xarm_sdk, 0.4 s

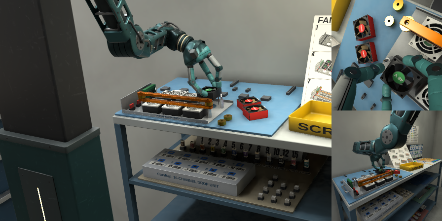R 507 -99 965, 0 -50 -87, -1 87 -50, 48, tips 0 -13 152, 37 21 154, -36 21 154. Base. Camera -786 -812 1444, 76 54 -35, 54 -83 -11
arm.set_servo_cartesian([506.5, -98.5, 965.3, -149.9, -0.3, -179.7])
arm.set_gripper_position(276)
arm.move_thumb(0.0, -13.4, 152.0)
arm.move_index(36.6, 21.1, 153.5)
arm.move_middle(-35.8, 20.7, 153.5)
base.move(0.0, 0.0, 0.0)

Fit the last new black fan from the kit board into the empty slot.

arm.set_servo_cartesian([504.6, -94.4, 966.0, -151.9, 0.3, -179.7])
arm.set_gripper_position(190)
arm.move_thumb(0.0, -13.6, 152.1)
arm.move_index(30.1, 17.4, 152.7)
arm.move_middle(-28.6, 16.1, 152.0)
